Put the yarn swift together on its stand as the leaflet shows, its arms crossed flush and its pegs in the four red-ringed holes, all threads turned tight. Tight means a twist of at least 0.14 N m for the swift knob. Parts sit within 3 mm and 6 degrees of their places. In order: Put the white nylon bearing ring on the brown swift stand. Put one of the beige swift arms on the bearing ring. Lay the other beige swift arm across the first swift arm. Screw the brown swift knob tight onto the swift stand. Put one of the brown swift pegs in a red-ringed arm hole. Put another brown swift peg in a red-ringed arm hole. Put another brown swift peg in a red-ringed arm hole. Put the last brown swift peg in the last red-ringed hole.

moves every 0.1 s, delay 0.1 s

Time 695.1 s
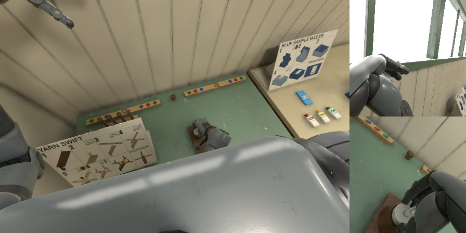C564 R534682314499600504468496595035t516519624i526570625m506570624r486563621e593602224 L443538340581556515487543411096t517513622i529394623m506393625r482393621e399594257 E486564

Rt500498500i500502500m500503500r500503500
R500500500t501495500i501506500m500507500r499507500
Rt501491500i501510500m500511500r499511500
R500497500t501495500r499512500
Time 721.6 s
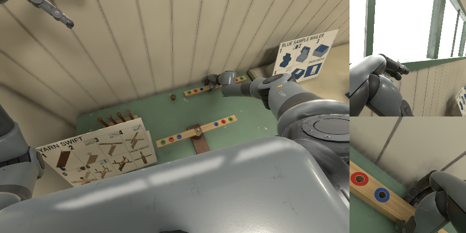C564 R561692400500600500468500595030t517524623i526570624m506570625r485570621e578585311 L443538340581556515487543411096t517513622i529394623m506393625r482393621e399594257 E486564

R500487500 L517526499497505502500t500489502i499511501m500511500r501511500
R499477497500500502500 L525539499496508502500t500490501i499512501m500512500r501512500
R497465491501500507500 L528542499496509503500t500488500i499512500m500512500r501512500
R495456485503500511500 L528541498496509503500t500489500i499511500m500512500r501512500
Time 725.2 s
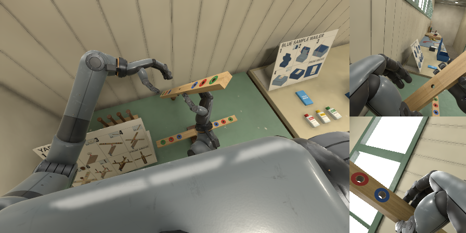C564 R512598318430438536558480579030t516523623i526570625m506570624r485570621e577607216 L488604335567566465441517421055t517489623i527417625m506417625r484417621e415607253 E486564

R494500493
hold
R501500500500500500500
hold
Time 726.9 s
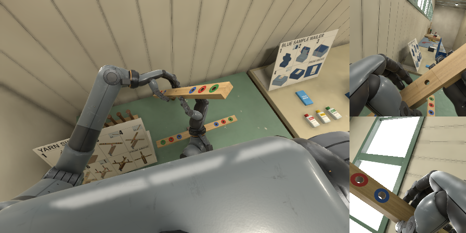C564 R511598316433434535559482579030t516523623i526570625m506570624r485570621e575607216 L496612330568564465442518420047t517485624i526422625m506421625r485421621e419611248 E486564

Lt500488500i499512500m500512500r501512500
Lt500489500i499507500m500507500r501510500
Lt500494499i500503499m500500499r500504500
Lt502479494i499509497m500503498r500504499
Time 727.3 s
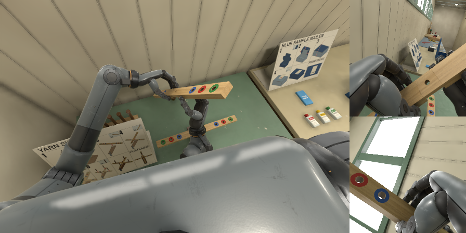C564 R511598316433434535559482579030t516523623i526570625m506570624r485570621e575607216 L496612330568564465442518420033t517479624i526430625m506429625r485431622e419611248 E486564

Lt503466487i499517494m500508496r500505498
Lt504465486i499518494m500509497r500507498
Lt504463486i498521494m500512497
Rt503521495i499488497m500494499r500497499 Lr500506498
Rt501507499i500496499m500498500r500499500
R500500500t500499500i500501500m500501500r500501500 Lt504465487i498519494m500510497
Rt500499500 Lt504467489i499518495m500509497r500505499
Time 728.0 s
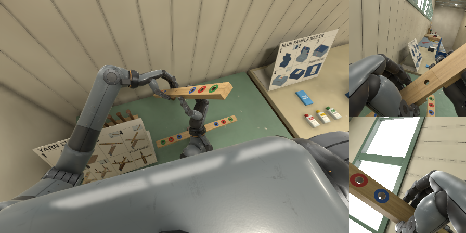C564 R511598316433434534559482579034t516521624i526571625m506571625r485571621e575607216 L496612330568564465442518420030t517477623i526431625m506430624r485430621e419611248 E486564

Rt500499500i500502500m500502500r500502500 Lt504470490i499516495m500508497r500504499
Rt500499500i500502500m500502500r500503500 Lt503471491
Rt500495500i501505500m500505500r499506500 Lt503472492i499515496m500508498
Rt500493500i501507500m500507500r499507500 Lt503473492m500507498
Li499514496
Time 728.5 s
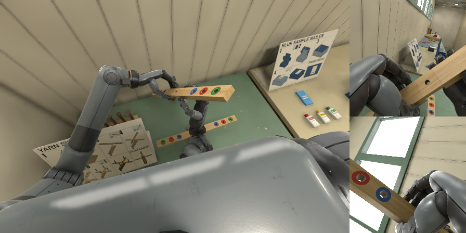C564 R511598316433434534559482579041t516518624i526575625m506575625r485576621e575607216 L496612330568564465442518420030t517477624i526431625m506430624r485430621e419611248 E486564

Rt500498500 Lt503473492
R502502499
R511511494 Lt503472492i499515496
R522522489
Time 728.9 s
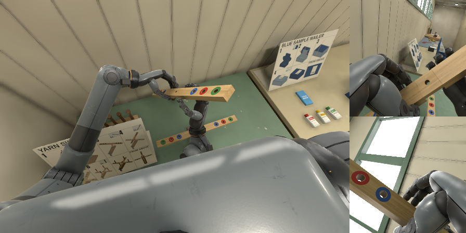C564 R512599316433434534559482579049t516514624i526579625m506579625r485579621e577607216 L496612330568564465442518420030t517477623i526431625m506430624r485430621e419611248 E486564

R528525490499500496500
R529524496499500491500
R528519503499501486500
R526515508499502482500 L503499499500500501500
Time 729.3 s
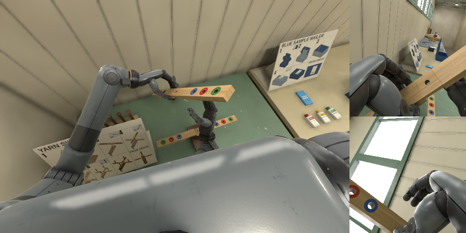C564 R523609313427441535557477579049t516514624i526579625m506579625r485579621e585602215 L496612330568564465442518420030t517477624i526431625m506430624r485430621e419611248 E486564

R525513511498502481500 L520495495505499506500
R525513511498502481500 L539491490510499510500
R526512510499502481500 L549494487513501512500
R526513510498502481500 L550503487514503513500
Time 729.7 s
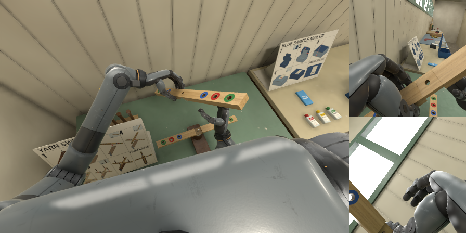C564 R534616318415464538550463578049t516514624i526579625m506579625r485579621e594597216 L507611328561574472441519422030t517477624i526431625m506430624r485430621e423611251 E486564

R525513511498502481500 L545517489513505512500
R523512511498502481500 L537529492512507511500
R523512511498502481500 L529539494512509511500
R523512511498502481500 L522544495511510512500e512501506
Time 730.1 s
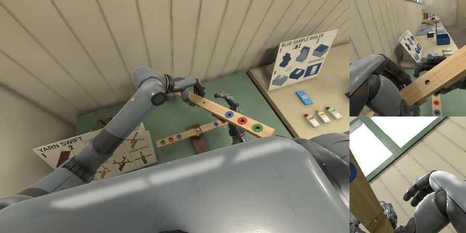C564 R544622323409490541540452578049t516514624i526579625m506579625r485579621e600592217 L525620324544588483431521431030t517477624i526431625m506430624r485430621e428611255 E486564

R523512511499502480500 L516548496511511512500
R523512510499502481500 L512549497510511512500t504473492r500503499e501494512
R523512510498502481500 L507550499508511512500e496489519
R522512511498502481500 L503551500507512512500e501490518
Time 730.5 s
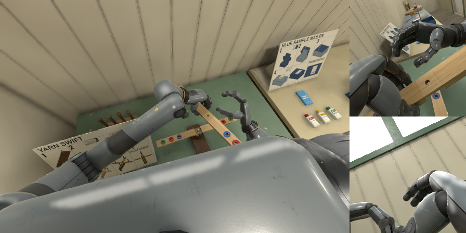C564 R555628328411517543527444578049t516514624i526579625m506579625r485579621e605587218 L531641323524597491417516447030t517477624i526431625m506430624r485431621e430609261 E486564

R522512512498502480500 L501549501506512512500
R522512511498502480500 L500544500506512511500
R523512510498501481500 L500537500504510510500
R523512510498501481500 L500528499503508508500
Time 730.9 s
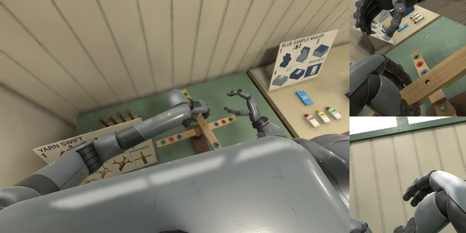C564 R565634333421543544512441579049t516514624i526579625m506579625r485579621e610583220 L531661323506600497407505463030t518477624i526430625m506430624r485431620e434606266 E486564

R522512511499502481500 L500515500501504504500t502472491
R521512511499502481500 L500504500500501501500
R520511511498502480500
R521511511498502480500 L499499499
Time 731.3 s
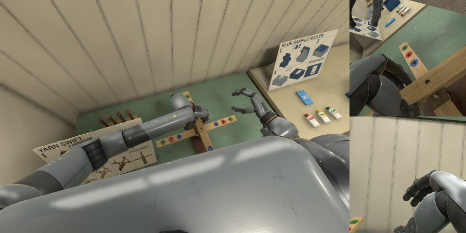C564 R575640337438564545497441581049t516514624i526579625m506579625r485579621e612581223 L531667324500600499405500469030t517477624i526430625m506430624r485430620e436606267 E486564

R521512510499502481500
R521512511499502481500
R521512511498502481500
R520512511498502480500
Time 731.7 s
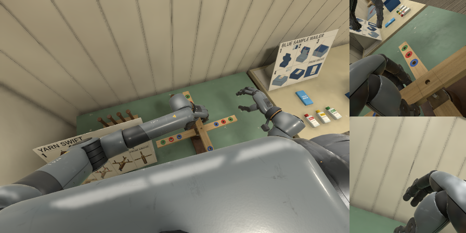C564 R585646342460580544482446582049t516514624i526579625m506579625r485579621e614580225 L531667323500600499405500468030t517477624i526430625m506430624r485430620e436606267 E486564

R521512511498502480500
R521512511499502481500
R520512511499501482500
R518511509499501483500
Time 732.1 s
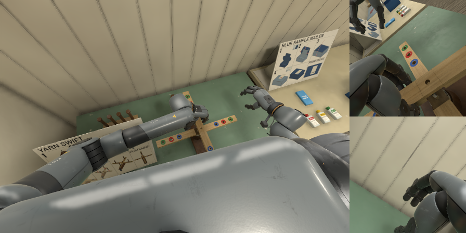C564 R595652347485589543470454584049t516514624i526579625m506579625r485579621e614582229 L531667323500600499405500468030t517477624i526430625m506430624r485430620e436606267 E486564

R510506506499501489500
hold
hold
hold
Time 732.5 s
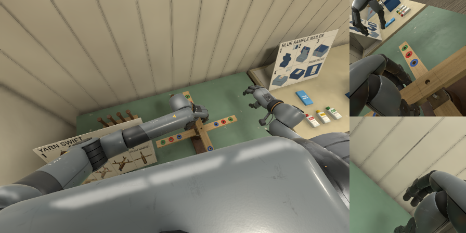C564 R599654349498591542465460585049t516514624i526579625m506579625r485579621e614582230 L531667323500600499405500468030t517477624i526430625m506430624r485430620e436606267 E486564

hold
hold
L495506502497500499500
L490512504494499497500
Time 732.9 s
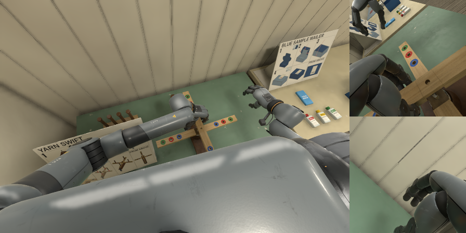C564 R599654349498591542465460585049t516514624i526579625m506579625r485579621e614582230 L530668324501600497405500468030t517477624i526430625m506430624r485430620e435606268 E486564

L491511504
L497506501
L501504500
R501500499 L502504500
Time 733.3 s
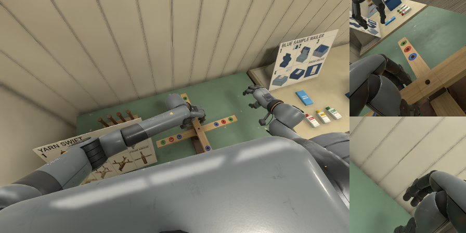C564 R600654349498591542465460585049t516514624i526579625m506579625r485579621e614582230 L528672324503600494405501467030t517477624i526430625m506430624r485430620e436606267 E486564

L501506500
L499508500
L499508501
L499506502
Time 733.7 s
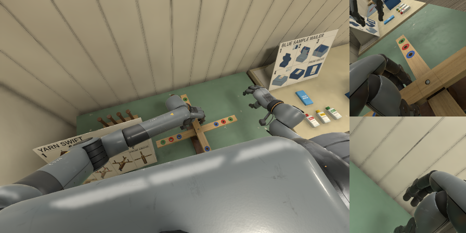C564 R600654349497591542465460585049t516514624i526579625m506579625r485579621e614582230 L528675325503600494405501468030t517477624i526430625m506430624r485430621e437606267 E486564

L500503501
L500501499
L500501498
L501501497
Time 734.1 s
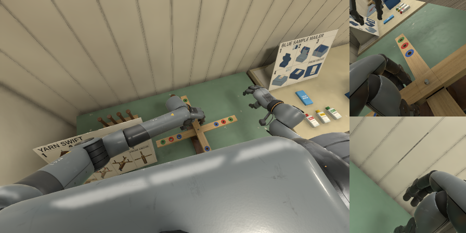C564 R600654349498591542465460585049t516514624i526579625m506579625r485579621e614582230 L528676324503600494405501467030t517477624i526430625m506430624r485430621e437606267 E486564

L500501499
L499501501
L498501500
hold
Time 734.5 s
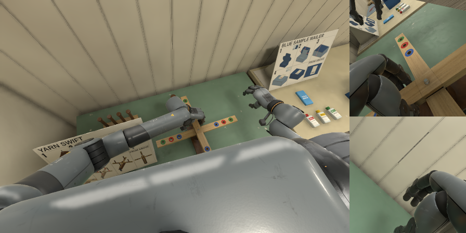C564 R600654349497591542465460585049t516514624i526579625m506579625r485579621e614582230 L528676324503600494405501468030t517477624i526430625m506430624r485430621e437606267 E486564

hold
L501501501
L502501501
L503501501
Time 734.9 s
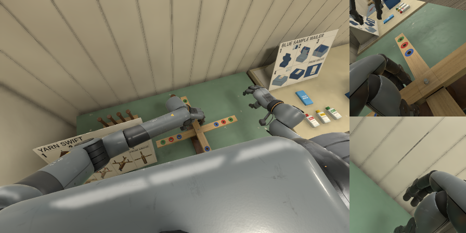C564 R600654349498591542465460585049t516514624i526579625m506579625r485579621e614582230 L529677324503600493405501467030t517477624i526430625m506430624r485430621e437606267 E486564

L501501501
L499501500r500503500
hold
hold
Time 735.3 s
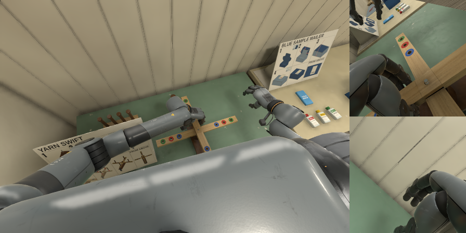C564 R600654349497591542465460585049t516514624i526579625m506579625r485579621e614582230 L528677324503600493405501468030t517477624i526431625m506430624r485430621e437606267 E486564

hold
L499499500
L499497500
L498498501
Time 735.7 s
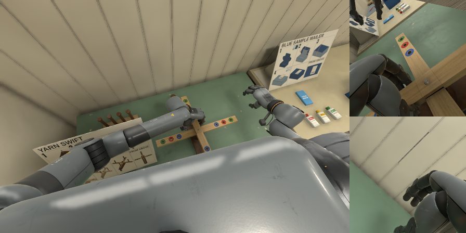C564 R600654349497591542465460585049t516514624i526579625m506579625r485579621e614582230 L528676324503600493405501467030t517477624i526430625m506430624r485430621e437606267 E486564

L498499501
L500500501
L501500500
L503499499
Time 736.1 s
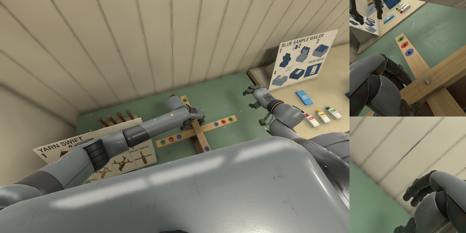C564 R600654349497591542465460585049t516514624i526579625m506579625r485579621e614582230 L528676325503600494405501467030t517477624i526430625m506430624r485430621e437606267 E486564

L503499499
L501500500
L499500500
L498500499
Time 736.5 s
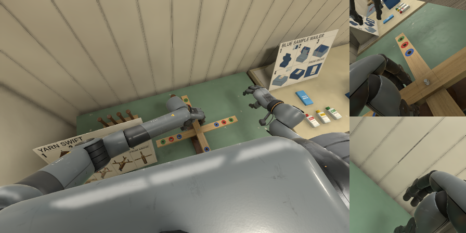C564 R600654349498591542465460585049t516514624i526579625m506579625r485579621e614582230 L528677324503600494405501468030t517477623i526430625m506430624r485430621e437606267 E486564

hold
hold
L501499501
L501500503
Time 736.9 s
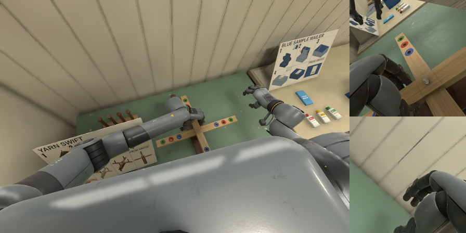C564 R600654349498591542465460585049t516514624i526579625m506579625r485579621e614582230 L528677324503600494405501467030t517477623i526430625m506430624r485430621e437606267 E486564

L501500503
L500500501
L499500500
L499500500
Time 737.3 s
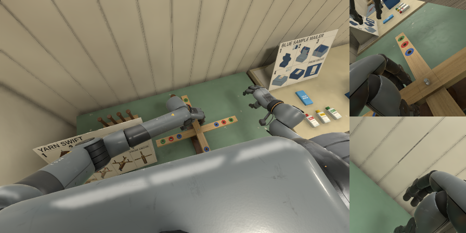C564 R600654349498591542465460585049t516514624i526579625m506579625r485579621e614582230 L528677325503600494405501468030t517477623i526430625m506430624r485430621e437606267 E486564

hold
hold
L500501500
L500502500
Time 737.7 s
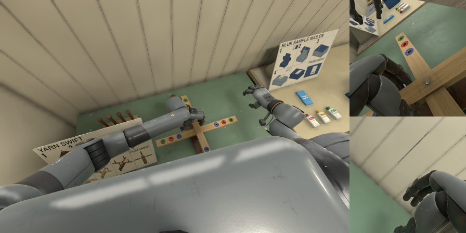C564 R600654349497591542465460585049t516514624i526579625m506579625r485579621e614582230 L528677325503600494405501468030t517477623i526430625m506430624r485430621e437606267 E486564

L500503500
L500503500
hold
hold
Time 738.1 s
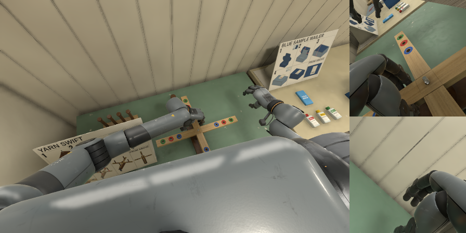C564 R600654349498591542465460585049t516514624i526579625m506579625r485579621e614582230 L528678324503600494405501468030t517477623i526430625m506430624r485430621e438606267 E486564

Lt503479494i499512497m500505499
Lt501493499i500504499m500502500r500501500
Lt500501500i500499500m500499500r500499500
Lt500501500i500499500m500499500r500498500
L500501500t500501500i500498500m500498500r500498500
Lt500502500i500498500m500498500r500497500
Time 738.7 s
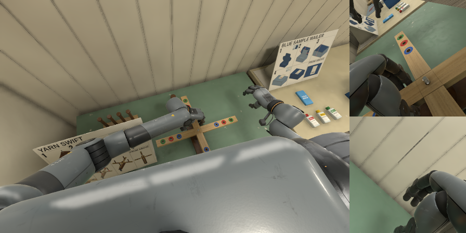C564 R600654349497591542465460585049t516514624i526579625m506579625r485579621e614582230 L528678325503600494405501467035t517480624i526428625m506428625r485428621e438606267 E486564

Lt500505500i500495500m500495500r500495500
L500498500t500507500i501493500m500493500r499493500
L499487500t500505500m500495500
L499473501
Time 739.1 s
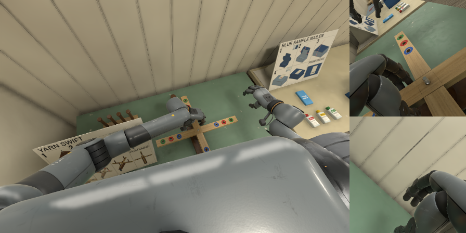C564 R600654349497591542465460585049t516514624i526579625m506579625r485579621e614582230 L528676324503600493405501467048t517486624i526421625m506421625r485421621e437606267 E486564

L504463508505500500500
R497500500 L509459517510499500500
R481500502502495498500 L509458526515497499500
R462500505504489497500 L506459531517496498500
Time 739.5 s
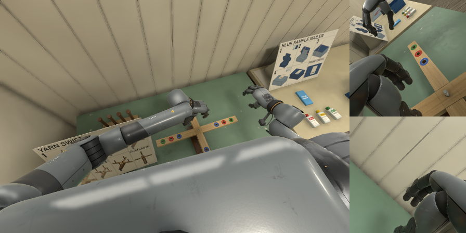C564 R597654350497590543463459583049t516514624i526579625m506579625r485579621e613583230 L531660332503600507406506466049t517486624i526421625m506421625r484420621e435605269 E486564

R450499508504489497500 L501460533518495497500
R447498510502492498500 L495462534519495496500
R447497512499495499500 L489465534519494496500
R448497513497498499500 L485466533518494496500
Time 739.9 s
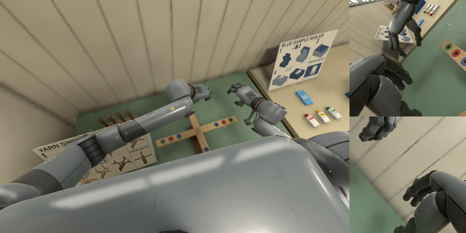C564 R575654354495589545451459577049t516514624i526579625m506579625r485579621e612589236 L529643347506594534410520462049t517486624i526421625m506421625r484420621e434604269 E486564

R449497513496500500500 L482468532518495496500
R449496514495502501500 L478469531519496495500
R448497515494504501500e492515533 L473471529519498496500r500501500
R448497516493504500500e488516536 L469473526519500496500
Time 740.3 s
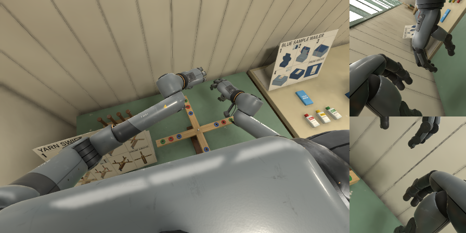C564 R552653360496592538453464581049t516514624i526579625m506579625r485579621e608595248 L520629361509581558413535465049t517486624i526421625m506421625r484420621e429605266 E486564

R449498517493505501500e481520536 L465475523520502497500t500499500
R448500517493506501500 L463479519519503498500t500499500
R449503517492507501500 L462484513518506500500
R450504518491508501500 L461487509517510502500
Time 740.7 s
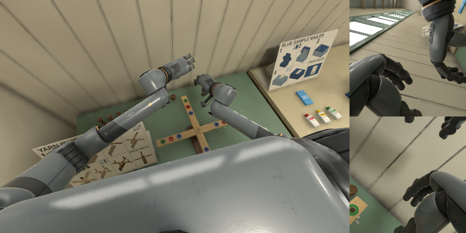C564 R530654367498596528462473588049t516514624i526579625m506579625r485579621e597605263 L505618370515561578413545481048t517486624i526421625m506421625r485421621e418603263 E486564

R451507519491509501500 L460494503514513504500
R451512520491510501500 L460501497511514505500
R453519519491510501500 L460507492508515507500
R458525517491511501500 L460512487505517508500
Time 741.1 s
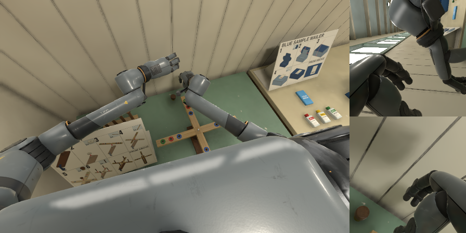C564 R510659375500599515476486596049t516514624i526579625m506579625r485579621e576612277 L489617369527548583408539507048t517486624i526421625m506421625r485421621e399589264 E486564

R468530513491511501500e456502523 L460516484502517509500
R478533510492510501500 L460519482499516510500
R489532506494508500500 L461521480496516511500
R495527503495506500500 L460522478494516511500
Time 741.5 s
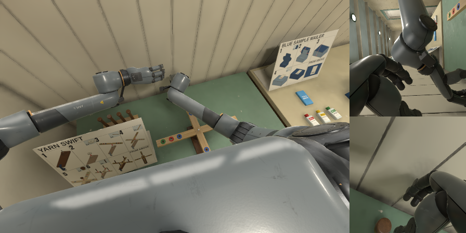C564 R499673379500600502490498599049t516514624i526579625m506579625r485579621e559612285 L473624361539552576408526530048t517486624i526421625m506421625r485421621e388569265 E486564

R500516501 L461523477492515511500
L461524477491514512500
L462523477490513512500
L463523477489512512500
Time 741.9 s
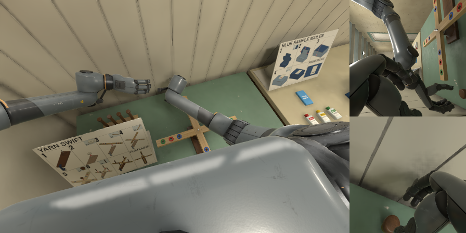C564 R499677379500600500493500600049t516514624i526579625m506579625r485579621e556612286 L456634350544567560413516546048t517486624i526421625m506421625r485421621e385558267 E486564

R500500500 L465523478488511513500
R500500500500501500500 L468522480488511513500
L472522482488511513500
L476522484488510513500
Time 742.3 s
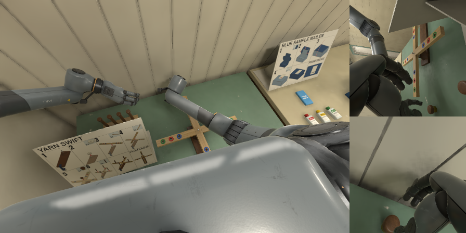C564 R499677379500600500494500600049t516514624i526579625m506579625r485579621e556612286 L442644340539583541419510558048t517486624i526421625m506421625r485421621e387553271 E486564

L481522487488509513500
L487520490489509513500
L493513494493506509500
L498505498
